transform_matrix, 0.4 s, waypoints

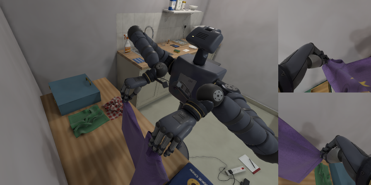R 549 -56 1254, 41 -11 -91, 88 -23 43, 0, tips 17 38 125, 22 52 126, 5 50 126, -13 47 122, -28 49 109. L 637 227 1324, 42 -2 -91, -90 4 -42, 0, tips 14 -46 124, 23 -53 127, 3 -48 125, -13 -47 122, -27 -49 109. Base. Camera 832 346 1690, -53 -58 -62, -78 62 9
right matrix: 0.254 0.875 0.411 0.549 0.967 -0.230 -0.108 -0.056 0.001 0.425 -0.905 1.254; gripper: 0.000; thumb: 0.017 0.038 0.125; index: 0.022 0.052 0.126; middle: 0.005 0.050 0.126; ring: -0.013 0.047 0.122; little: -0.028 0.049 0.109
left matrix: -0.048 -0.905 0.423 0.637 -0.999 0.043 -0.020 0.227 0.000 -0.424 -0.906 1.324; gripper: 0.000; thumb: 0.014 -0.046 0.124; index: 0.023 -0.053 0.127; middle: 0.003 -0.048 0.125; ring: -0.013 -0.047 0.122; little: -0.027 -0.049 0.109
base: 0.000 0.000 0.000

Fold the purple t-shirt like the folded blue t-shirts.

right matrix: 0.254 0.875 0.411 0.559 0.967 -0.230 -0.108 -0.077 0.000 0.425 -0.905 1.254; thumb: 0.021 0.083 0.098; index: 0.018 0.025 0.113; middle: 0.005 0.038 0.119; ring: -0.012 0.048 0.122; little: -0.027 0.050 0.109
left matrix: -0.048 -0.905 0.424 0.640 -0.999 0.043 -0.020 0.206 0.000 -0.424 -0.906 1.324; thumb: 0.022 -0.090 0.098; index: 0.017 -0.023 0.111; middle: 0.005 -0.038 0.119; little: -0.027 -0.050 0.109
